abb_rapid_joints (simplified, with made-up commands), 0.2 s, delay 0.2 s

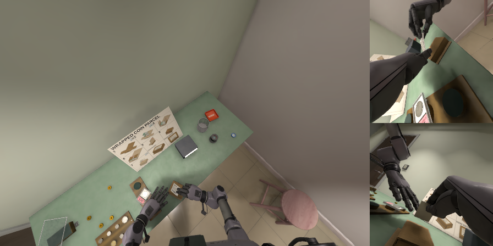R joints -23 -3 66 111 -81 -134, 149 39 958, 28 85 -46, 26 39 88, 0, tips 15 40 124, 21 50 125, 5 51 125, -12 43 55, -28 40 50. L joints -51 3 105 62 -27 -103, 100 194 897, 26 8 -96, -63 77 -11, 28, tips 55 -104 75, 30 -140 101, 5 -153 103, -20 -145 97, -44 -122 86. Torso joints 744. Base. Camera 219 -5 1834, 40 -4 -91, -9 -100 0
T_ROB_R: MoveAbsJ [-22.7,-3.0,65.7,110.6,-81.0,-134.3], v10, fine, tool0;
T_ROB_R: g_MoveTo 0.0;
T_ROB_R: Set_thumb [15.0,40.0,123.8];
T_ROB_R: Set_index [20.7,50.4,125.5];
T_ROB_R: Set_middle [5.0,51.2,124.7];
T_ROB_R: Set_ring [-11.8,42.8,55.4];
T_ROB_R: Set_little [-27.8,40.4,50.4];
T_ROB_L: MoveAbsJ [-50.9,2.5,105.1,62.2,-26.7,-103.3], v10, fine, tool0;
T_ROB_L: g_MoveTo 27.5;
T_ROB_L: Set_thumb [55.4,-103.9,74.5];
T_ROB_L: Set_index [29.9,-139.9,101.3];
T_ROB_L: Set_middle [5.0,-152.9,102.5];
T_ROB_L: Set_ring [-20.1,-144.6,97.0];
T_ROB_L: Set_little [-44.3,-122.2,85.5];
Set_torso [744.3];
Set_base [0.0,0.0,0.0];

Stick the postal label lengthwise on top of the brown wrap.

T_ROB_R: MoveAbsJ [-22.6,-3.0,65.6,110.3,-81.0,-134.0], v10, fine, tool0;
T_ROB_R: g_MoveTo 0.2;
T_ROB_R: Set_thumb [16.9,52.1,119.7];
T_ROB_R: Set_index [19.7,42.0,122.2];
T_ROB_R: Set_middle [5.0,46.2,121.4];
T_ROB_R: Set_ring [-11.7,42.9,55.3];
T_ROB_R: Set_little [-27.6,40.4,50.4];
T_ROB_L: MoveAbsJ [-50.9,2.6,105.1,62.4,-26.7,-103.4], v10, fine, tool0;
T_ROB_L: g_MoveTo 28.0;
T_ROB_L: Set_thumb [55.5,-104.4,74.7];
T_ROB_L: Set_index [30.7,-142.7,97.5];
T_ROB_L: Set_middle [5.0,-153.1,102.4];
T_ROB_L: Set_ring [-20.1,-145.0,96.6];
T_ROB_L: Set_little [-44.8,-123.2,84.1];
